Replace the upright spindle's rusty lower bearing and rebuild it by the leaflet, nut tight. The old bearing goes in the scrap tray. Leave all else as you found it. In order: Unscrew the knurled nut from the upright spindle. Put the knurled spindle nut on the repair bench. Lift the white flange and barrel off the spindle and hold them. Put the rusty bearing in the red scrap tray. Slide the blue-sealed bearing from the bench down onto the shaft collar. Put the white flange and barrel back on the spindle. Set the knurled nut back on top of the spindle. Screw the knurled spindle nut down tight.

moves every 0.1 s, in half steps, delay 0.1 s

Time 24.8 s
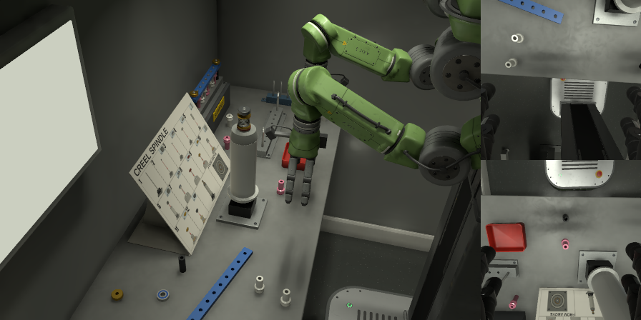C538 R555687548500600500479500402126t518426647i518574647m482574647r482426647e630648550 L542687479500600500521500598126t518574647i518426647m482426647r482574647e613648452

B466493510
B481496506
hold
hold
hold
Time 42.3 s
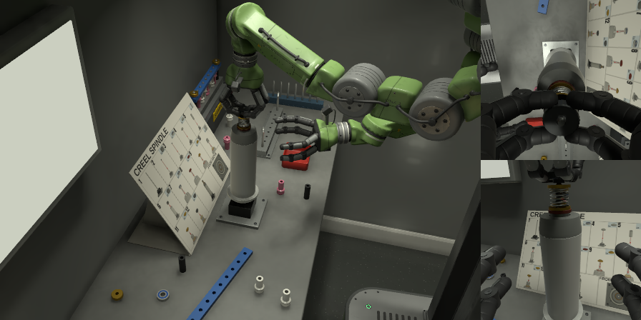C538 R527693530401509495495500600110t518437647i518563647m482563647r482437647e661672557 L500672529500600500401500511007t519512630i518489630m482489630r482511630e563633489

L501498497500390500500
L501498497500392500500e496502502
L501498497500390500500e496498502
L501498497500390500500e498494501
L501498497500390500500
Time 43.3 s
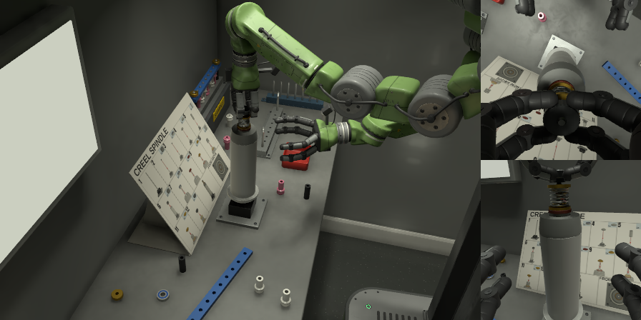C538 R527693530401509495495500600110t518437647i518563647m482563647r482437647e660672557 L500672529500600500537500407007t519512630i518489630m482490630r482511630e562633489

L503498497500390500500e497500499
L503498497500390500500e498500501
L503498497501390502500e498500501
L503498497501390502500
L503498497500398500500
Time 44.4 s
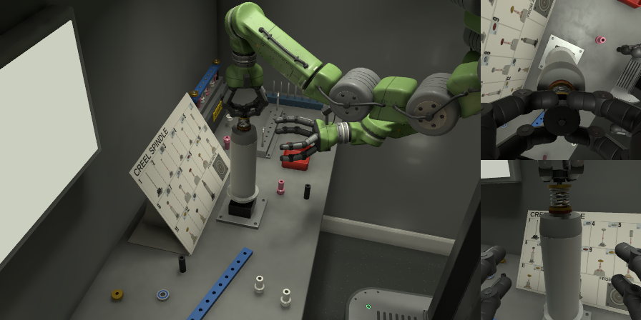C538 R526693530401509495495500600110t518437647i518563647m482563647r482437647e660672557 L500672528500600500599500513006t519512630i518490630m482490630r482511631e562635489

Lt500501500i500499500m500500499r500500499
L501500497500504500500m500499500r500501500
L501498497501514502500t500502500i500499500m500499500r500501500
L502498499501550502500t500503500i500498500m500498500r500502500
L504498498500588500500t500506500i500493500m500493500r500506500
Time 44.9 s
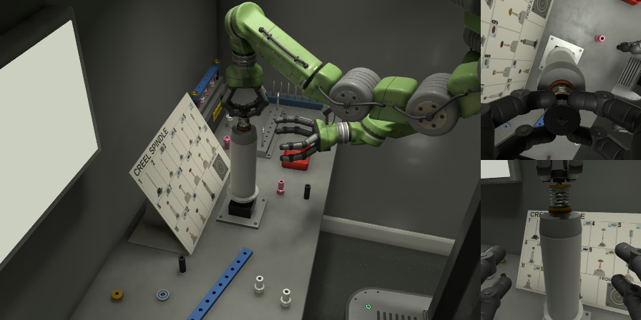C538 R527693530401509495495500600110t518437647i518563647m482563647r482437647e660672557 L500672528500600500600500502010t519514630i518487631m482488630r482514631e562634489

L503498497500606500500t500507500i500492499m500492500r500507499
L502500499500608500500m500492500r500505499
L502500499500610500500t500501500i500498500m500497500
L502498499500610500500r500499500
L503498497500608500500m500501500r500499500
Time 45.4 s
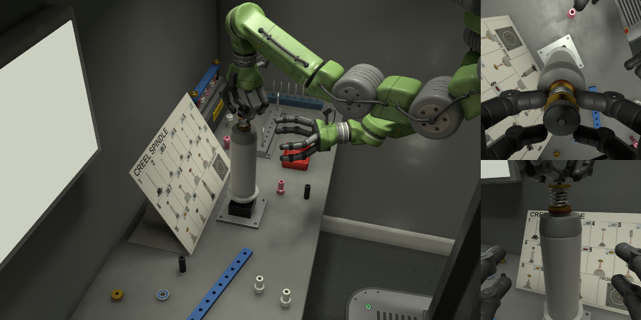C538 R526693530401509495495500600110t518437647i518563647m482563647r482437647e660672557 L500672529500600500557500418025t519520630i518480630m482480630r482520630e563631489

L503498497500610500500
L503498497500610500500
L501498497500610500500
L502498499500610500500
L502498499500608500500
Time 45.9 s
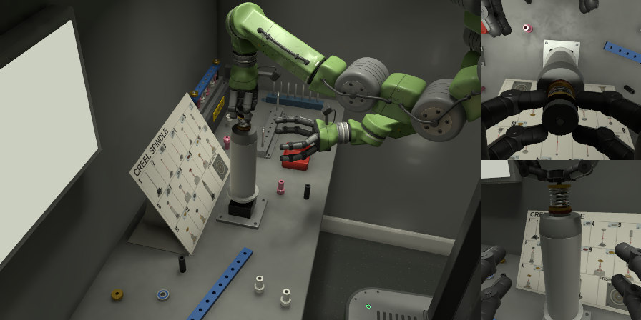C538 R527693530401509495495500600110t518437647i518563647m482563647r482437647e660672557 L500672528500600500459500409023t519520630i518480631m482480630r482519630e564626488

L504498498500610500500
Re497502499 L504498498500610500500e504468498
L503498497500610500500
L501498497500608500500e500494500
L501498497500608500500
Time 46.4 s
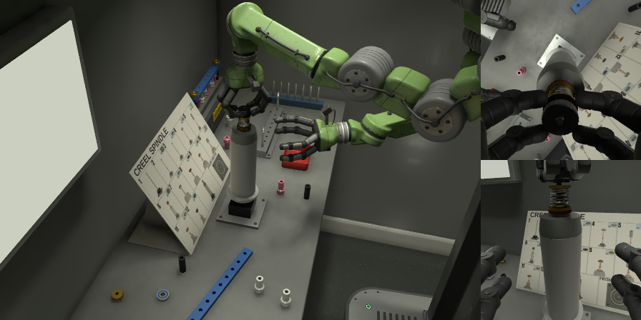C538 R526693530401509495495500600110t518437647i518563647m482563647r482437647e660672557 L500672528500600500401500489023t519520630i518480631m482481630r482519630e565621488

L502500499500608500500e500502500
L502498499501610502500e500506500
L504500498500610500500
L503496497500610500500e498498501
L503498497502610499500e497506499
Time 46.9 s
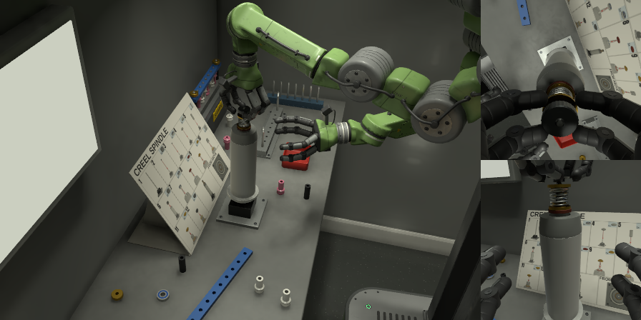C538 R526693530401509495495500600110t518437647i518563647m482563647r482437647e661672557 L500672529500600499439501579023t519520630i518480631m482481630r482519630e565621488

L503500497502608499500
L502498499500610500500e498498501
L502498499500610500500
L502498499500610500500e498500501
L501498497500610500500
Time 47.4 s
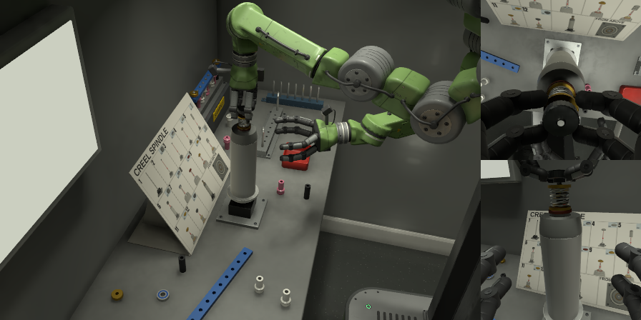C538 R526693530401509495495500600110t518437647i518563647m482563647r482437647e661673557 L500672529500600500536500593023t519520630i518480631m482481630r482519630e565620488

Re499500498 L503500497500602500500e500502500
L503498497502564499500
hold
hold
L502498499
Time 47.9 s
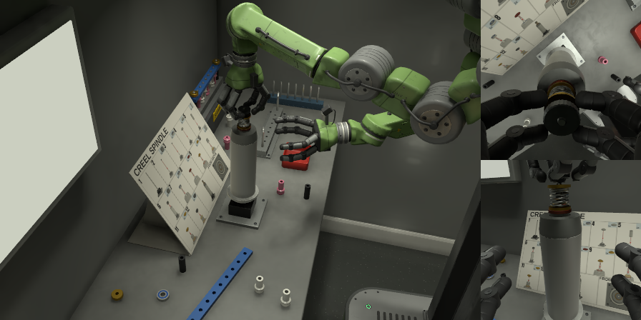C538 R526693530401509495495500600110t518437647i518563647m482563647r482437647e661673557 L500672528501600500582500557023t519520630i518480631m482481630r482519630e565620487

Lt500498500i500503500m500502500r500498500
L502498499501498502500t500496500i500505500m500505500r500495500
L504498498501496502500i500505500
L504498498500494500500t500496500i500505500m500505500r500495500
L504498498500488500500i500505500m500505500r500495500
L501498497500452500500t500497500i500505500m500505500r500500501
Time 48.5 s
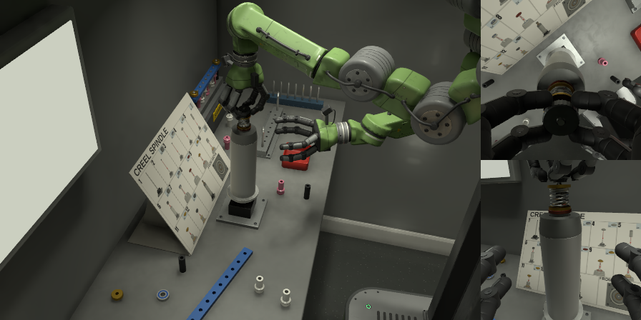C538 R527693530401509495495500600110t518437647i518563647m482563647r482437647e661673557 L500672529500600500580500560013t519515630i518486631m482485630r482515631e565621487

L501498497500412500500t500497501i500499500m500499500r500501500
L502498499500394500500t500501500i500501499m500501499r500498499
L502500499500390500500t500499499i500504498m500504498r500493497
L502500499500390500500t500497497i500508496m500509496r500491496
L501498497498390501500t500496497i500509495m500510495r500491495
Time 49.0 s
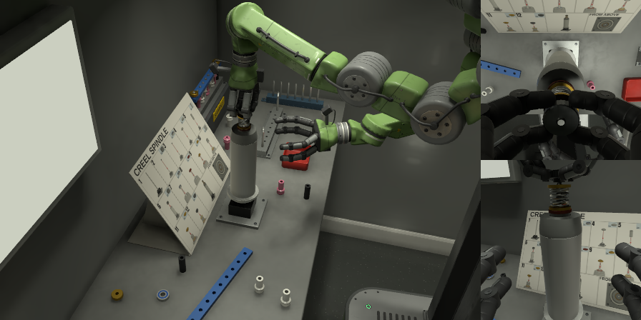C538 R527693530401509495495500600110t518437647i518563647m482563647r482437647e661673557 L500672528500600500508500600009t519514630i518488630m482487630r482512630e564626488

L502498499500390500500i500507496m500508496r500492496
L502498499500390500500t500496499i500508497m500508497r500491496
L502496499500390500500
L500496500500390500500m500508496
L500498500500390500500i500508496
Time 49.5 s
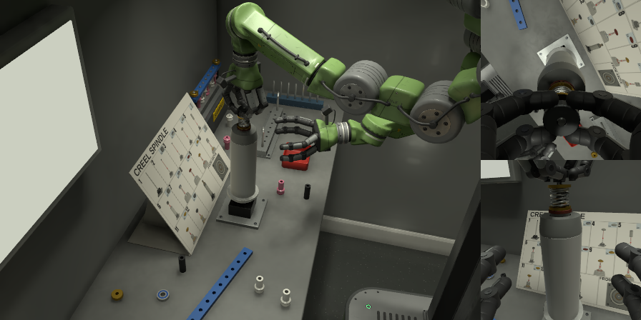C538 R526693530401509495495500600110t518437647i518563647m482563647r482437647e661673557 L500672528500600500419500558005t519511630i518490630m482489630r482511630e563631489

L501498497500390500500
L501498497500392500500e496500502
L499498498500390500500
L501498497500390500500e496496502
L501498497500390500500
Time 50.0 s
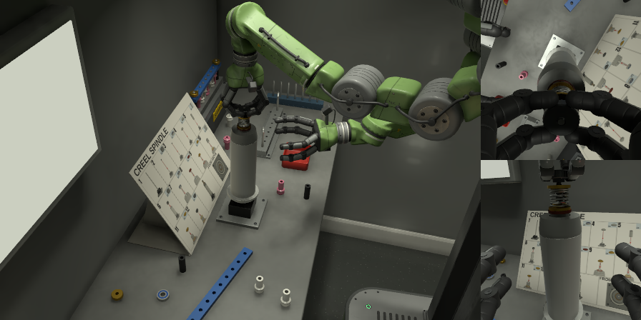C538 R527693530401509495495500600110t518437647i518563647m482563647r482437647e661672557 L500672529500600500408500460005t519511630i518490630m482489630r482511630e563633489

L499498498500390500500e496498502
L501498497500390500500e496496502
L501498497500390500500e496496502
L501498497500390500500e496498502
L501498497500390500500e496500502
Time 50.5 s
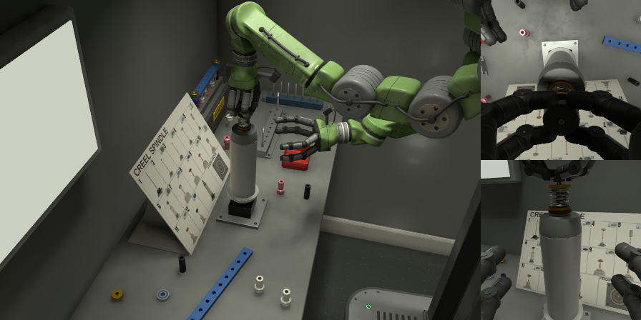C538 R527693530401509495495500600110t518437647i518563647m482563647r482437647e660672557 L500672529500600500486500401005t519511630i518490630m482489630r482511630e562633489

L501498497500390500500e497498499
L501498497500390500500e497496499
L501500497500390500500e497500499
L501500497501390502500e497502499
L501498497501390502500e499500498
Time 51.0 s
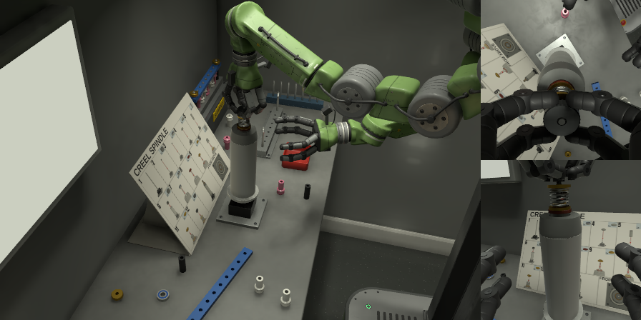C538 R527693530401509495495500600110t518437647i518563647m482563647r482437647e661672557 L500672529500600500578499437005t519511630i518490630m482490630r482511630e562633489

L503498497500388500500
L503500497500396500500
L502500499500436500500
hold
hold
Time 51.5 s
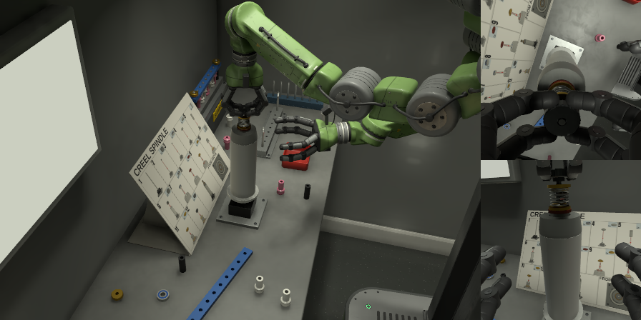C538 R526693530401509495495500600110t518437647i518563647m482563647r482437647e661672557 L500672528500600500599500512005t519511630i518491630m482490630r482511630e562634490

L502498499500500500500t499498499i500506497m500506498r500492496
Lt500499500i500504498m500503499r500495498
L504498498501502502500t500500499i500501499m500501499r500498499
L503498497501506502500t501500500i500499500m500500499r500500499
L501500497500506500500t500501500m500499500r500501500
L501498497500512500500t500502500i500499500m500499500r500501500
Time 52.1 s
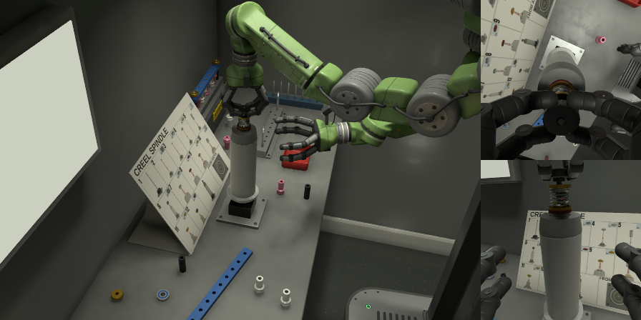C538 R526693530401509495495500600110t518437647i518563647m482563647r482437647e661672557 L500672528500600500600500510007t519512630i518489630m482488630r482513631e562634489

Re499502498 L504498498500548500500t500503500i500498500m500498500r500502500e502484499
L504500498500588500500t500506500i500493500m500493500r500505500
L504500498500606500500t500507501i500492500m500492500r500506500
L501498497500610500500i500492500m500492500
L502496499500610500500t499501500i500497500m500497500r500502500
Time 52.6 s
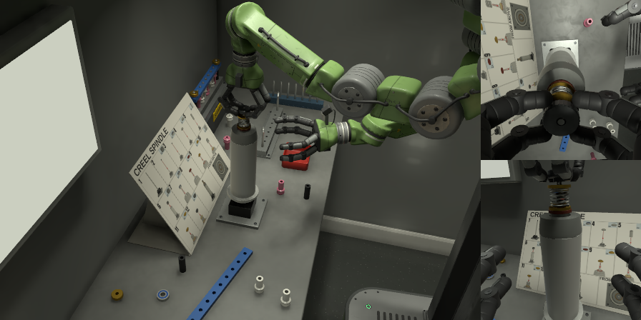C538 R526693530401509495495500600110t518437647i518563647m482563647r482437647e661672557 L500672529500600500585500447021t519519630i518482631m482482630r482518631e563631489

L504498498500608500500
L503500497500610500500i500501500m500501500
L501498497500610500500i500501500
Re497502499 L501498497500610500500m500501500e501472497
L502498499500608500500
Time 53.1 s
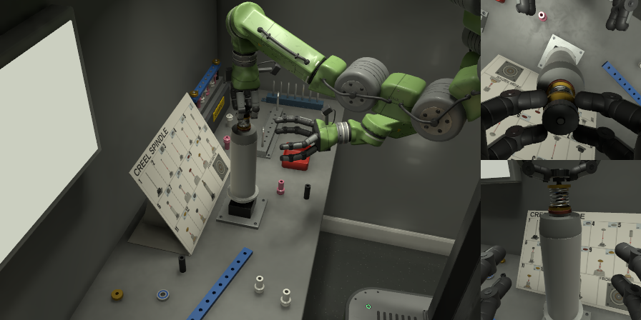C538 R527693530401509495495500600110t518437647i518563647m482563647r482437647e661672557 L500672528500600500498500400023t518519630i518480631m482480630r482520631e564625488

L504498498500610500500
L504498498500610500500
L501498497500610500500
L501498497500608500500e500492500
L504498498500608500500
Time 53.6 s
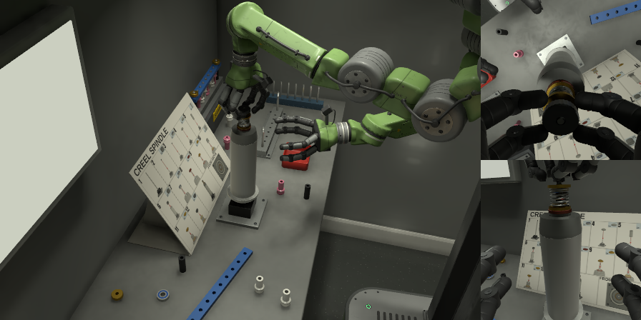C538 R527693530401509495495500600110t518437647i518563647m482563647r482437647e661672557 L500672528500600500414500450023t518519630i518481631m482481630r482520631e565621488

L504498498500610500500e500502500
L501498497500610500500
L501500497500610500500e498502501
L502498499500610500500
L504500498500610500500e498502501
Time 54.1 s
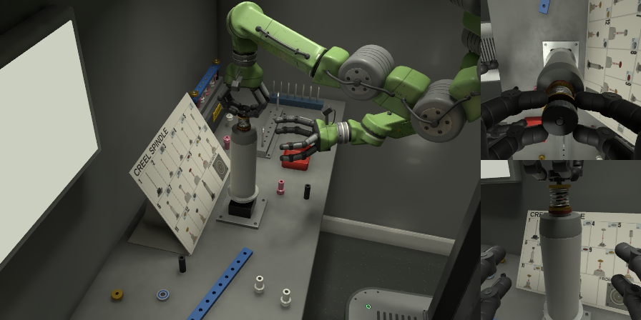C538 R526693530401509495495500600110t518437647i518563647m482563647r482437647e661673557 L500672528500600500412500548023t518519630i518481631m482481630r482520631e565620488

L503498497502610499500e498508501
Re497496499 L503498497502610499500
L502498499500610500500e498500501
L502498499501610502500
L503500497500608500500e500504500
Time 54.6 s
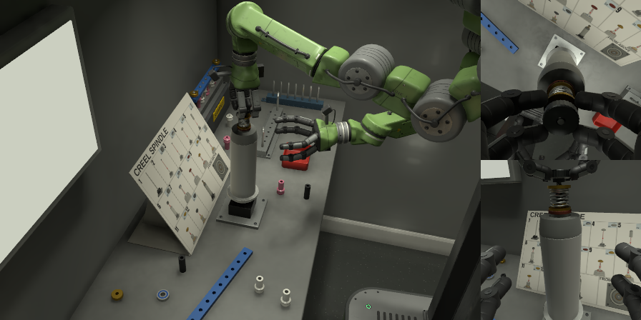C538 R526693530401509495495500600110t518437647i518563647m482563647r482437647e661673557 L500672529500600500496500600023t518519630i518481631m482481630r482520631e565621488

L501498497500608500500e498502501
L502498499500610500500
L502498499500604500500e500490500
L503498497500564500500
L503498497502522499500
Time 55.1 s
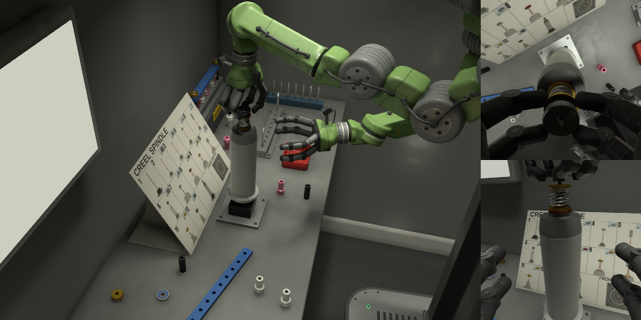C538 R526693530401509495495500600110t518437647i518563647m482563647r482437647e661673557 L500672529500600500580500560023t518519630i518481631m482481630r482520631e565620488

hold
L502498499500500500500
hold
Lt500498500i500503500m500502500r500497499
L503500497500498500500t500496500i500505500m500505500r500495499
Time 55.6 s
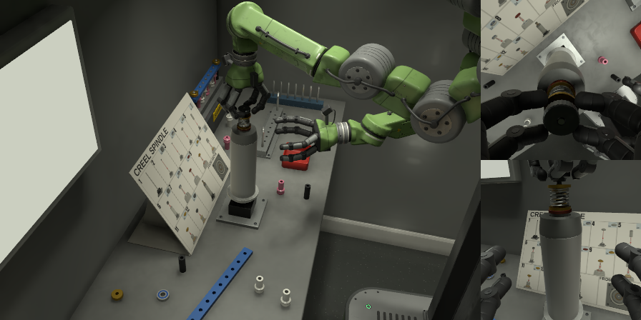C538 R526693530401509495495500600110t518437647i518563647m482563647r482437647e661673557 L500672529500600500582500557023t518519630i518481631m482481630r482520631e565619488

L503498497500496500500t500496500i500505500r500495500
L501498497500494500500t500496500i500505500m500505500r500495500
L502498499500486500500i500505500m500505500r500495500
L502498499500450500500t500497500i500505500m500505500r500500499
L501498497501412502500t500501499i500501499m500501499r500499499
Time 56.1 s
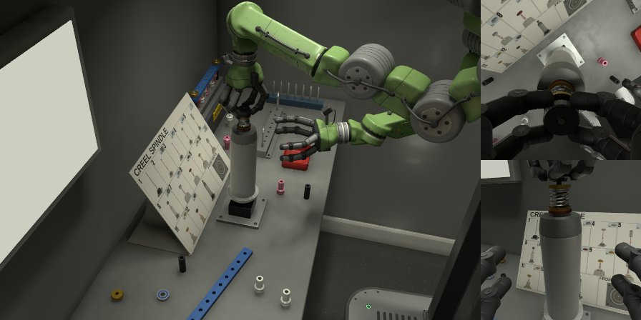C538 R527693530401509495495500600110t518437647i518563647m482563647r482437647e661673557 L500672528500600500576500565012t518514630i518487631m482486631r482514631e565620488

L501500497501396502500t500499498i500503497m500504497r500496497
L504500498500392500500t500497497i500506496m500506496r500492496
L502498499500390500500t500495498m500507496r500491496
L502496499500390500500i500506497r500493497
L502496499500390500500t500497499
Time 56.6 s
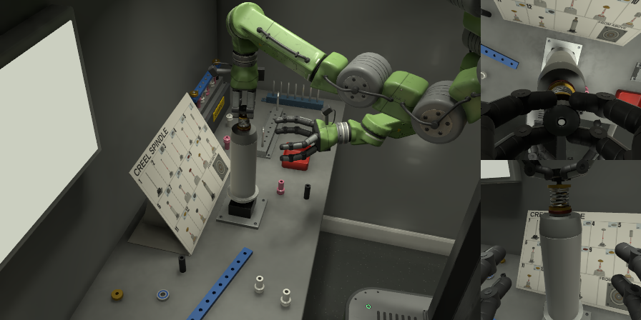C538 R526693530401509495495500600110t518437647i518563647m482563647r482437647e661673557 L500672528500600500488500599009t518514629i518489629m482488630r482512629e564626488

L502498499500390500500
L501498497500390500500
L501496497500390500500
L501498497500390500500
L501498497500390500500
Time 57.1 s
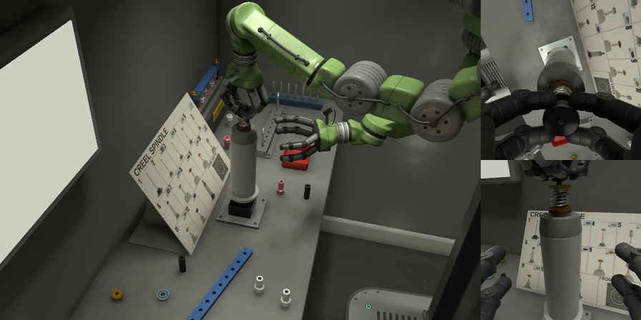C538 R527693530401509495495500600110t518437647i518563647m482563647r482437647e661673557 L500672528500600500409500541009t518513629i518489630m482488630r482512629e563631489

L501498497500390500500e493504505
L501498497500390500500e494496502
L501498497500390500500
L501498497500390500500e494500502
L501498497500390500500e496494502
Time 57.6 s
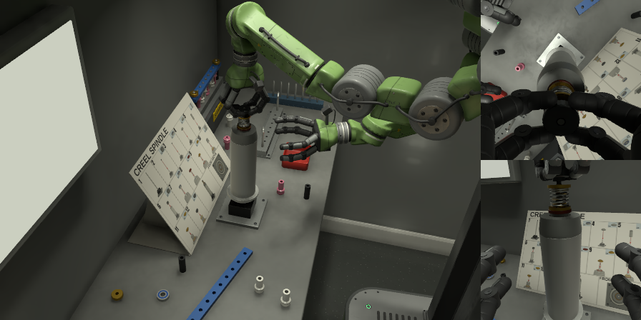C538 R527693530401509495495500600110t518437647i518563647m482563647r482437647e661673557 L500672529500600500418500443009t518513629i518489629m482488630r482512629e563633489

L501498497500390500500e496494502
L501498497500390500500e496498502
L501498497500390500500e496498502
L501498497500390500500e496500500
L501498497502390499500e496500500
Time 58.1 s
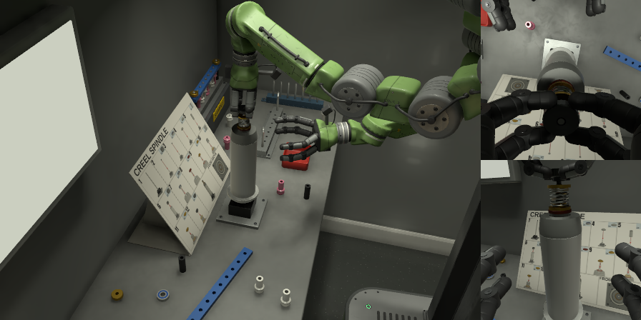C538 R527693530401509495495500600110t518437647i518563647m482563647r482437647e661673557 L500672529500600499507499400009t518514629i518489629m482488629r482512629e562632489

L501498497500390500500e497500499
L501498497500390500500e498498501
L501498497501390502500e500498500
L503498497501390502500
L503498497500390500500
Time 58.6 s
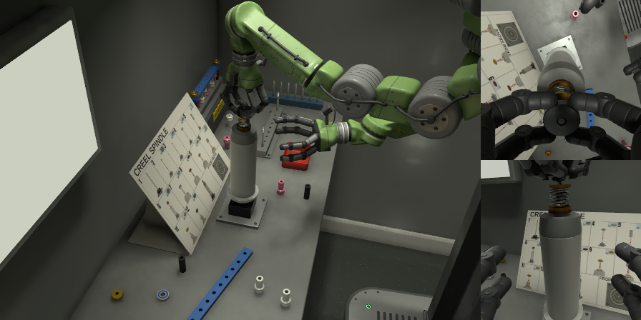C538 R527693530401509495495500600110t518437647i518563647m482563647r482437647e661673557 L500672528500600500589500454009t518514630i518489629m482488629r482512629e562633489

L501498497500398500500t500497498r500495498
L501498497500436500500
hold
hold
hold
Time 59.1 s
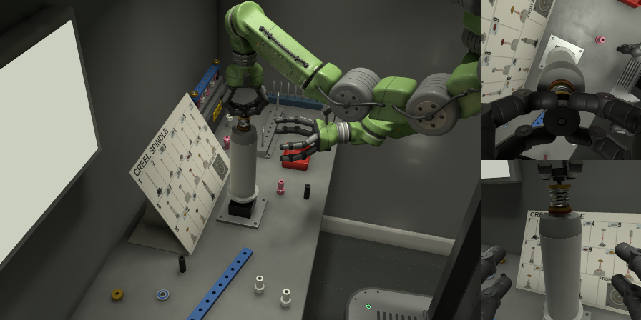C538 R527693530401509495495500600110t518437647i518563647m482563647r482437647e661673557 L500672528500600500599500512009t518514629i518489629m482489629r482512630e562635490

Lt500498499i500502499m500503499r500497499
Re499502498 L502498499500504500500t500499500i500501500m500501500r500499500e502492499
L502498499500506500500t500501500i500499500m500499500r500501500
L504498498500514500500t500502500i500498500m500498500r500501500
L504498498500548500500t500503499i500498499m500498499r500502499
L502498499500586500500t500503499i500497499m500497499r500503499
